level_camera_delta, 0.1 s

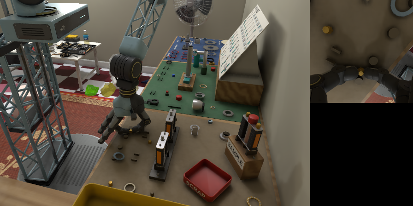R -93 595 715, 0 100 0, -97 0 -23, 9, tips 0 -18 157, 30 115 165, 0 14 159, -30 115 165. Base. Camera 1359, 0 54 84, 100 0 0

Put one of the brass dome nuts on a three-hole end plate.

R499501500500500500497t500501500i500499501m500497499r500497502
